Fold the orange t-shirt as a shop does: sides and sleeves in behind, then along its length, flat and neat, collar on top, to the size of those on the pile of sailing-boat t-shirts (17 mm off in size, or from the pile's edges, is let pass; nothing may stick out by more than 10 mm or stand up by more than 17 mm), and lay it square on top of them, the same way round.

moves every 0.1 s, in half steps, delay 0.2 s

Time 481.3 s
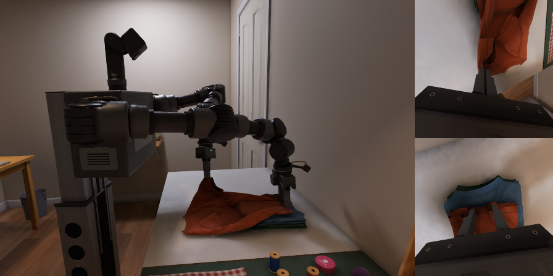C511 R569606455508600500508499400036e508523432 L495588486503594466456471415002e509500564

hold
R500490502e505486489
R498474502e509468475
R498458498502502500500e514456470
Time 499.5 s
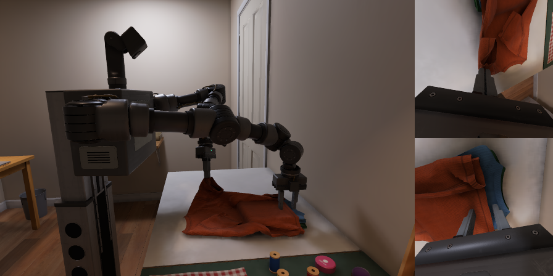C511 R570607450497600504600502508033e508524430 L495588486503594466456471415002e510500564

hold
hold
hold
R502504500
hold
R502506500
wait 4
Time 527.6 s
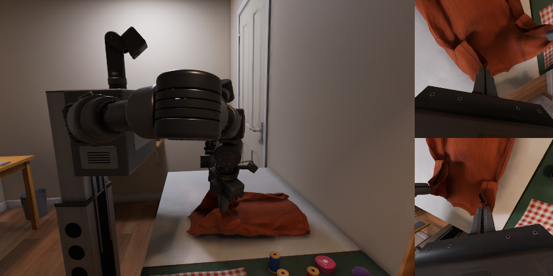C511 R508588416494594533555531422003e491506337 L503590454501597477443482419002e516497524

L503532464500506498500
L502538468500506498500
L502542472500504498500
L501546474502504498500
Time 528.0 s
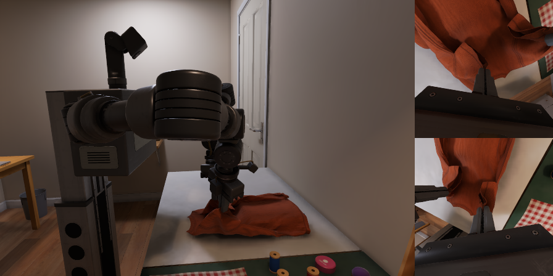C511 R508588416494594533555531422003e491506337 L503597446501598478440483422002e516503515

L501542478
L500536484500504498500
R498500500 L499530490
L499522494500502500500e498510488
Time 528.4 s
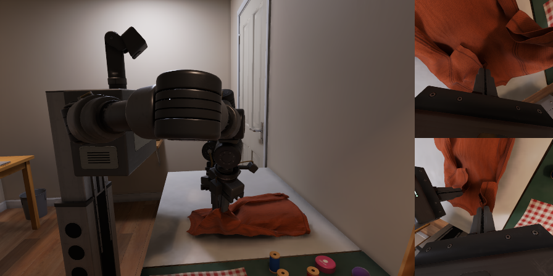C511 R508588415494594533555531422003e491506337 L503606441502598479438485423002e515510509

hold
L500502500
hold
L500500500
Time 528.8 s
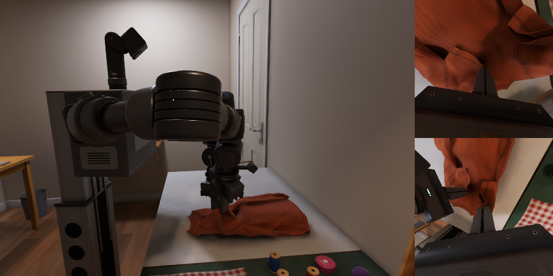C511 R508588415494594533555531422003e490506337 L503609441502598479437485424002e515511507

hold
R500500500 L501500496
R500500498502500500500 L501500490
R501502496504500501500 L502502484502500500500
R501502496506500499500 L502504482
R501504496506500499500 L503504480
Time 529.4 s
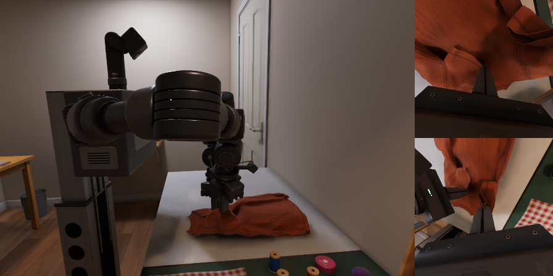C511 R508589415494594534555531423003e490506336 L504609439502598479437485424002e515512505

R499504496506500501500 L502506484
R499504496 L502510488
R501502496504500501500 L501516492
R501502496506500501500 L501518494
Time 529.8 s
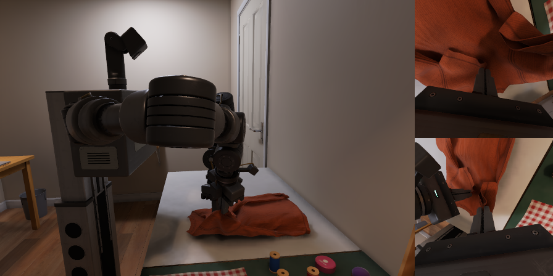C511 R508589414494592538555534424003e488508334 L504610436501598480437486423002e514513502

R501502496 L501516496
L500512498
hold
hold
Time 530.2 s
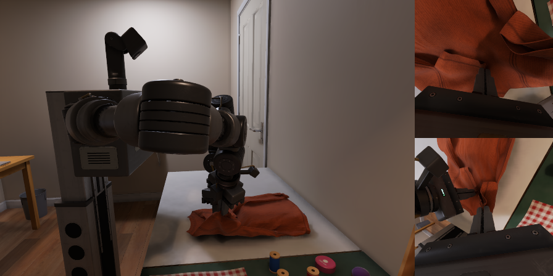C511 R508590413494591540555537425003e486509332 L504614434501598480437485423002e513516501

hold
hold
L497498496500498500512
L493498491500498500522
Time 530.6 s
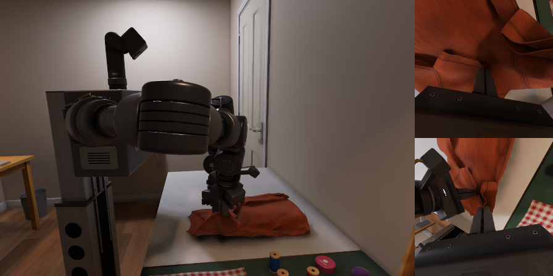C511 R508590414494591540555537425003e486509332 L504614434501598480437485424002e513516501

L491498489
L493498491500500500515
L493498493
L495498493
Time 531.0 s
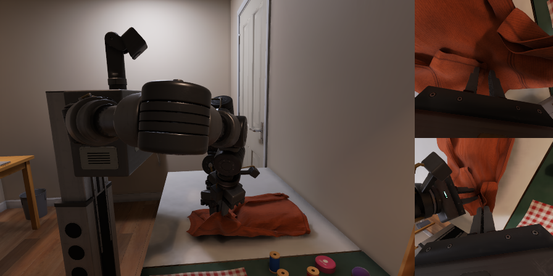C511 R508590413494591540555537425003e486509332 L503614433502598480438485423029e513516499

hold
hold
hold
L501484504500498500500
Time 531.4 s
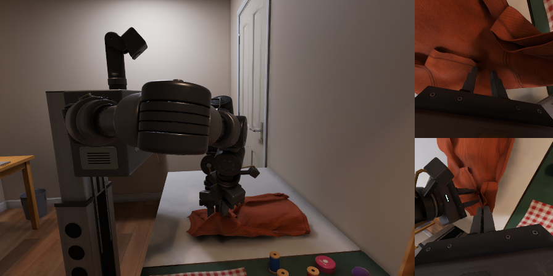C511 R508590413494591540555537425003e486509332 L502614432502598480438485423030e513516498

L503468508498496502500
L506454515498490502500
L509448523498484504497
L514448530497478506500
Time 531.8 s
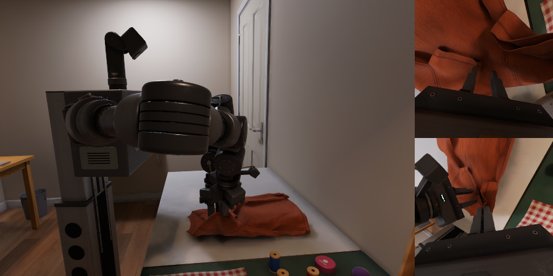C511 R508590413494591540555537425003e486509332 L503610433501598479440484422030e513512501

L518454535499472506500
L521460539501468506500
L521464539501468508497
L523470543501468508500
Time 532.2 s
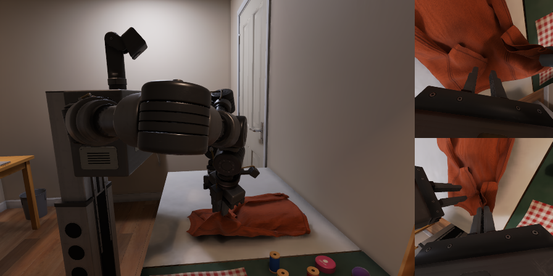C511 R508590414494591540555537425003e486509332 L506599439502598478455482413027e515506510

L523472543501468508500
L523474543501468506500e503478543
L521478541501468506496
L517480538501468506500
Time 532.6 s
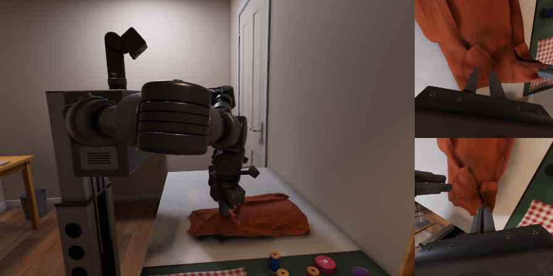C511 R508590413494591540555537425003e486509332 L511593448501598479477480405024e516503520

L515482538501468508500
R500500500 L516482536501468506500
L516484534501468506500
L514484534501468506500
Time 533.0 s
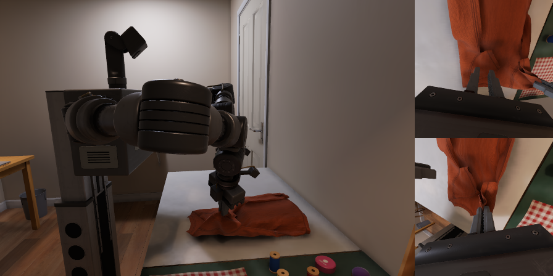C511 R508590413494591540555537425003e486509332 L514589456501598480501480402020e516500528

L514484534501468506496
L512484534501468506500
L512484532503468506500
L512486532503468506500
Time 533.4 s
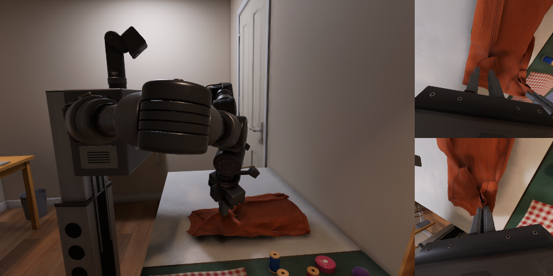C511 R508590413494591540555537425003e486509332 L518586463502598481524481405016e516499535

L512486530501468504500
L510488532501468504500
L508488531501468506496e495490526
L508490529501468506500e495492524
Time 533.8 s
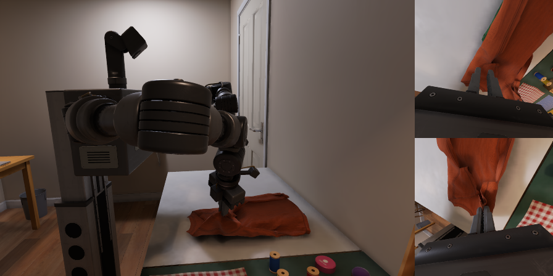C511 R508590413494591540555537425003e486509332 L520583469502599483546484413016e515498540

L509492527501468506496e495496522
L507496523501470506500e496498518
L505496521501474504500
L504498517501480504500
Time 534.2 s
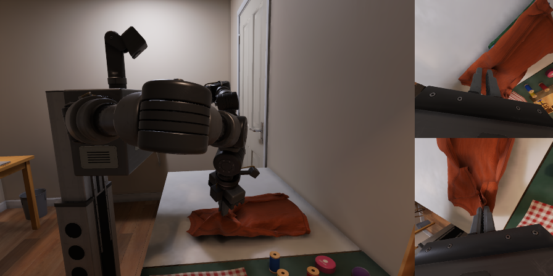C511 R508590413494591540555537425003e486509332 L522581475501599484566487426011e514497545

L502498512502486502500
L501500506500492502500
L500500502
L498500500500500500500
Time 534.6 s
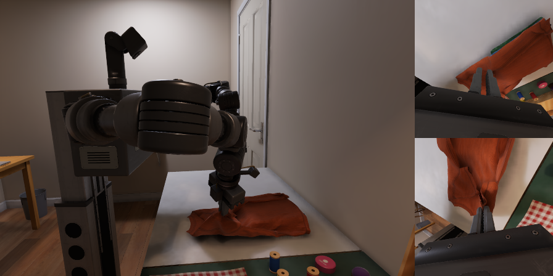C511 R508590413494591540555537425003e486509332 L523580478501599485575490435011e514496547

hold
L500500500
R499498504500498500500
R499494510498498500500 L500500502
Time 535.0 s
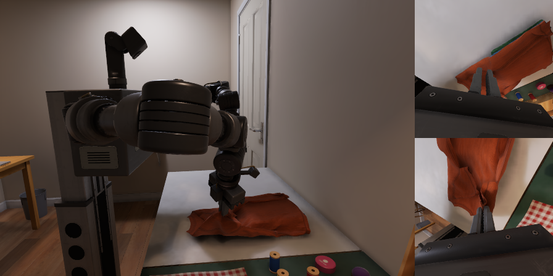C511 R508590413494591540555537425003e486509332 L523580478501599485576490436011e514497547

R498488516494498499500
R495484524492496497500 L499500504498500500500
R494482531490494497500e531468540 L499500506
R493480539488494498500 L499500508498500500500
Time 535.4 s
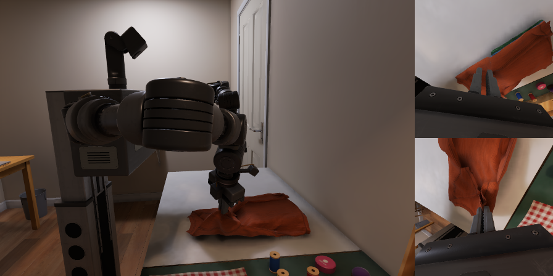C511 R508588416494592538556534425003e489507336 L523580479501599485576490435011e514497548

R494482544484494498500 L499500508498500500500
R494488548484492498500 L499500510498500500500
R494496550488492498500 L499500508498500500500
R493502552492492497500 L499500508496500499500
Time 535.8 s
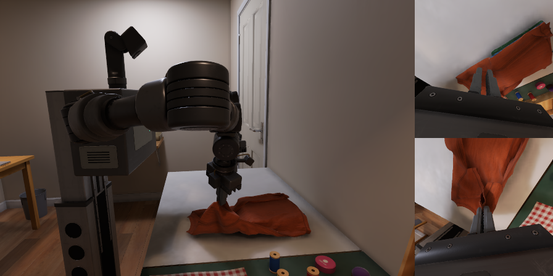C511 R506585424494596529560526425003e498500349 L523581480501599484576488436011e513497550

R493508554496492498500 L499500508
R493514556496494498500 L499498508498500500500
R493518556498494498500 L499498508498500500500
R493522554499492496500 L499500508
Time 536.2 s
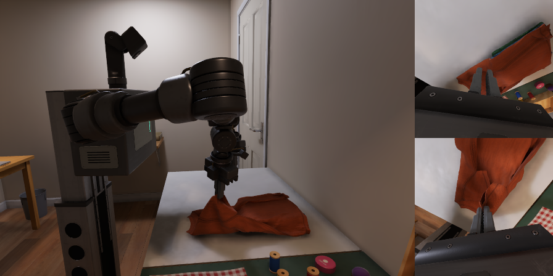C511 R505586435494597523565521427003e505500362 L522581482501598482576487436011e513498553

R493526552499492496500 L499500508496500499500
R494526546496494498500 L499500508
R495530540498494498500 L499500508
R495534536499494496500e512518546 L499500508498500500500
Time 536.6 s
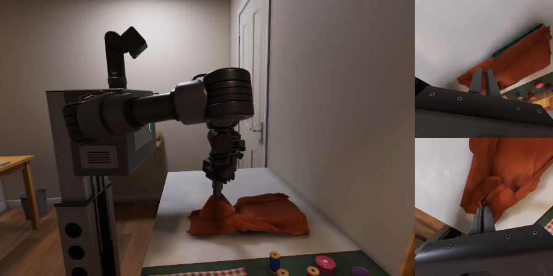C511 R504591446495598521569518430003e510503375 L522580483502598480576486436011e512498556

R496540532501496496500 L499500508
R496546530501496496500 L497498508496500499500
R496548528501496496500 L499498508
R497550524501496496500 L499500508
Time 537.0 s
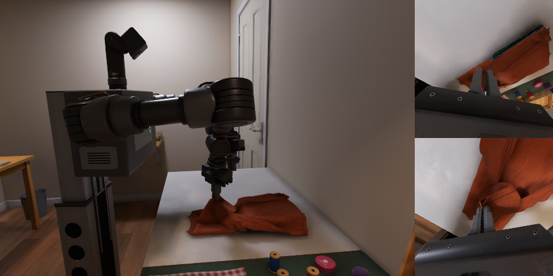C511 R503598453497598520571516432003e512509383 L522580485502598478575485436011e511499559

R497546520501496496500 L499500506498500500500
R498538516 L499500504
R499528510 L499500504
R499522506 L498500504
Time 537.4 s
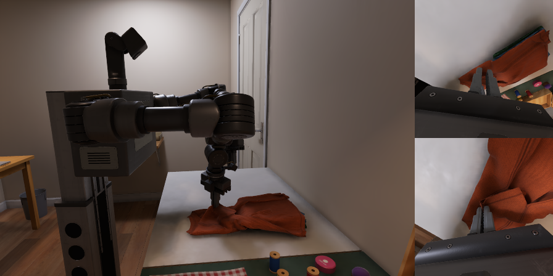C511 R503608458499598520574515434003e513517389 L522580487502597476576483437011e510500562

R499514504
hold
L500500500498500500500
R500500500
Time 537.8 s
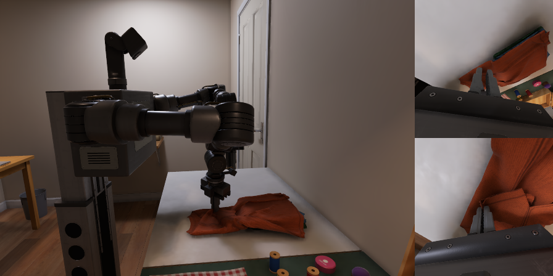C511 R503612459499598520574515434003e514519390 L522580487502597476576483437011e510500562

hold
hold
R500502498
R499506496
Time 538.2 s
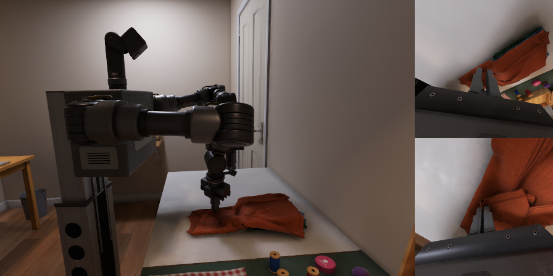C511 R503612459499598520574515434003e514520390 L522580487502597475576482437011e510500563

R499508494
R499506494
hold
hold
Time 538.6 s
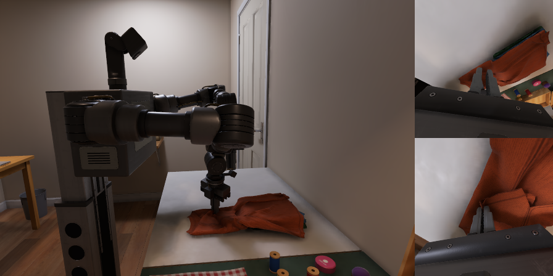C511 R503614458499598520574515434003e513521389 L522580487502597475576482437011e510500563

hold
R496500503500500500511
R491498507500500500521
R489498509
R491498507500500500513
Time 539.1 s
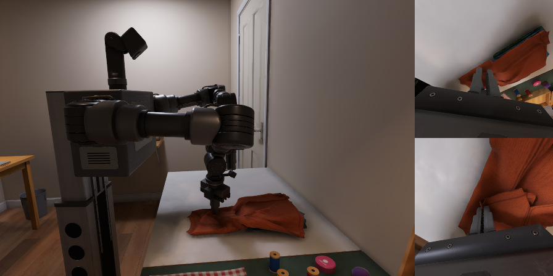C511 R502614459499598520574515434017e513521390 L522580487502597475576482437011e510500563

R493498507
R493498505
hold
hold
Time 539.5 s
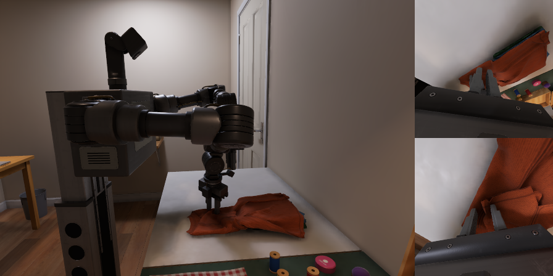C511 R500613460499598520574515434030e514521391 L522580487502597475576482437011e510500563

hold
R500490498
R502478496
R505462493498502502500
R505454489498504502500
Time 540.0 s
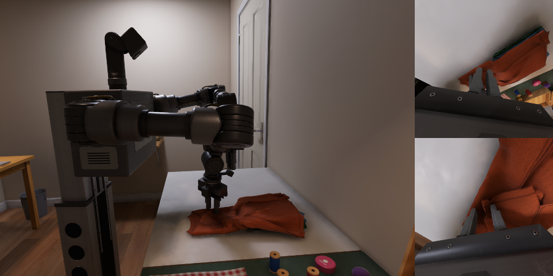C511 R500612460499598520574515434030e514519391 L522580487502597475576482437011e510500563

R508450485500506502500e498454484
R514452482500510502500
R521454476500514502500
R526458473500516502503
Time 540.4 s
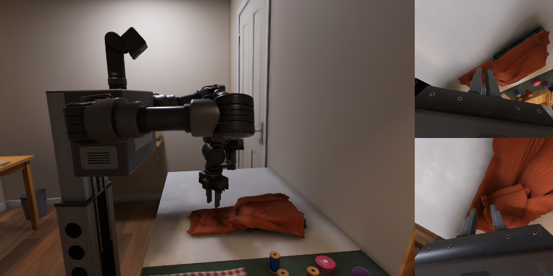C511 R502602457498598520571515431030e513510388 L522580487502597475576482437011e510499563

R532454472500516502500
R538456471500516502500
R544460467500514502500
R549464464500514502500
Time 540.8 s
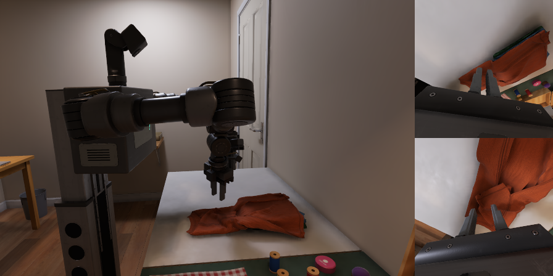C511 R507593452499598520563516424033e512503380 L522581487502597475576482437011e510499563

R555466461500514502500
R560470459500516502500
R564476456500516502500
R566480454500514502503
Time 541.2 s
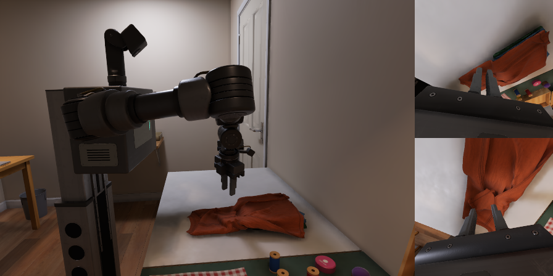C511 R518586444500598520554517418033e509499372 L522580487502597475576482437011e510499563

R566486456500514500500
R561490461500512500500
R548496470500508500500
R535498476500506500500
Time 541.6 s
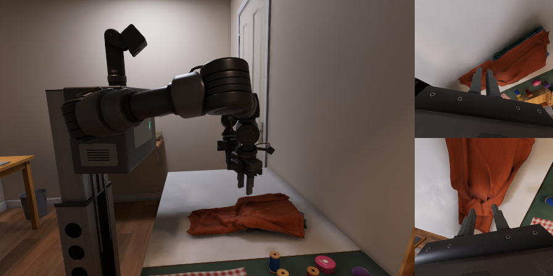C511 R531582435501598520545517413036e507497367 L522580487502597475576482437011e510499563

R518500486
R507500495
hold
hold
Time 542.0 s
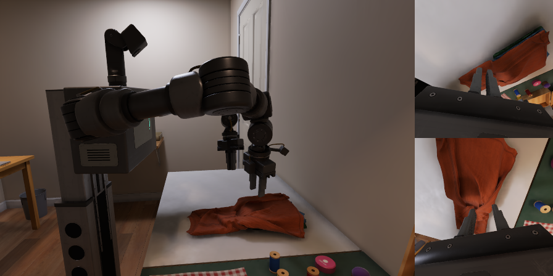C511 R538582431501598520542518411036e507497366 L522580487502597475576482437011e510499563

hold
hold
R510504497500504500500
R521508495498508500500
R537514491498512500500
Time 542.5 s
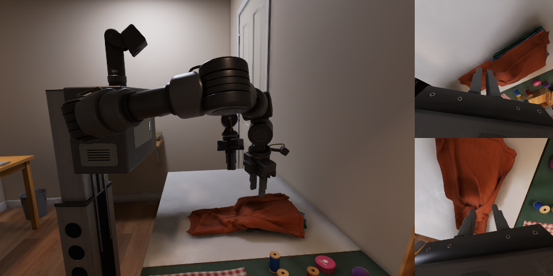C511 R538582431501598520541518411036e507498366 L522580487502597475575482437011e510499563

R550518486498514500500
R557522483498516500500
R559524483496516498500
R559522481496518498500
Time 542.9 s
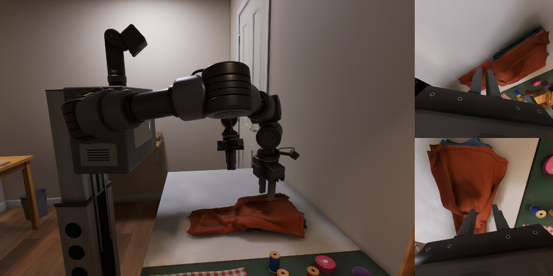C511 R548586428503598518532516407036e508500370 L522580487502597475576482437011e510499563

R559522481496518498500
R561522483498518498500
R561522483498516498500
R559522483496516498500
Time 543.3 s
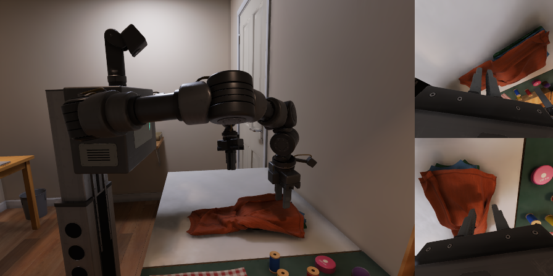C511 R560590424506599516521514403036e511504376 L522580487502597475576482437011e510499563

R554520485496516498500
R542516487498514498500
R529512492498510498500
R515506494
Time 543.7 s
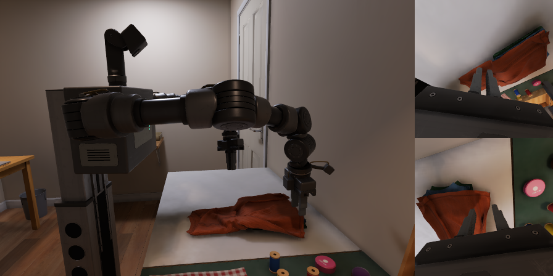C511 R571595421508599513510512401036e513508384 L522580487502597475576482437011e510499563

hold
R500500500500500500500
hold
R500500500
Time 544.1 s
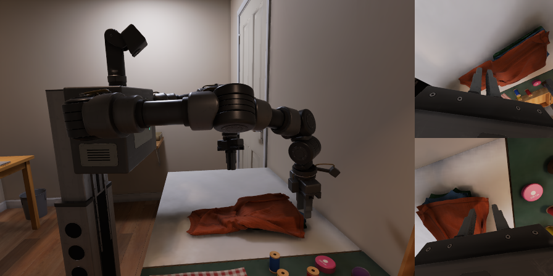C511 R573595420509599512508512401036e513509386 L522580487502597475575482437011e510499563

hold
R500500500 L499500494
R500502500 L498500484502500500500
R498508500 L496502471
R496514499500502502500 L495504457504500501500
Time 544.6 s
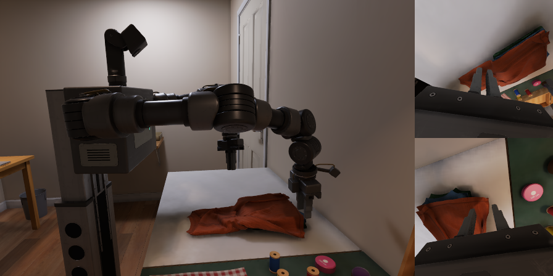C511 R573596421509599512508512401036e513509387 L522581486502597476576482437011e511499561

R496516499 L493508447
R496518499498502504500 L492512438504500501500
R496522499498502504497 L490518434504500501500
R496522501498502504500 L490522436504500501500
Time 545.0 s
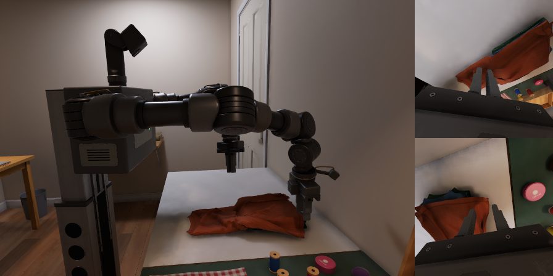C511 R573598420508599512507512401036e513511388 L521582477502597478576484436011e514500549

R496522501498502502500 L489526440504500501500
R498522502498502502500 L489528442504498501500
R498522500498502502500 L489530446504498501500
R498522500498502504500 L490532450504500501500e502516434
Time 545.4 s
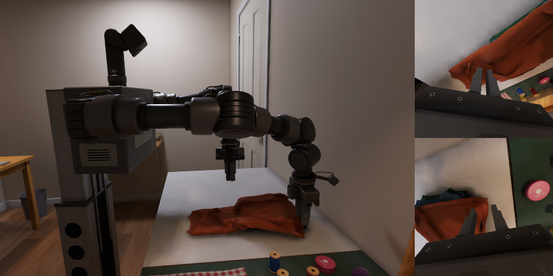C511 R572603421506599510505510401033e514515391 L519587464501598481576487436011e517503534

R498522502 L492534455504500499500e500512437
R498522502498502502500 L491536459504500499500e498518439
R498522500498504502500 L489540462506500501500
R500520502498504502500 L489544462506500501500
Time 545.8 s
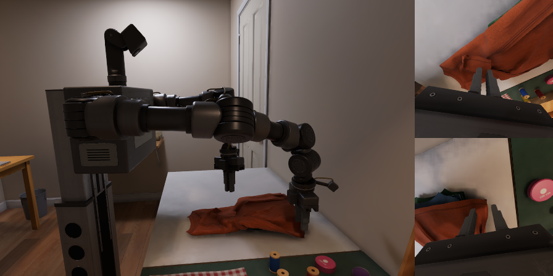C511 R572608421504600509504509400033e514518394 L516594454501599484576489436011e517507521

R500522502498504502500 L488552466
R500522500 L489558472504500501500
R500520500498502502500 L492558481504500501500
R500516500 L496552487504500499500
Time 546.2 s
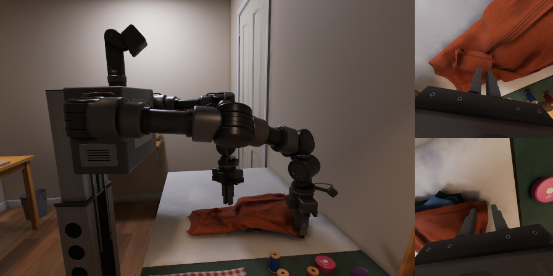C511 R571612421503600507501507400033e514522398 L514603447501599488576492436011e516514511

R500514502500502502500 L497540494
R500510502 L500528498500500500497
R500506502 L500518500500500500509
R500502500498502500500
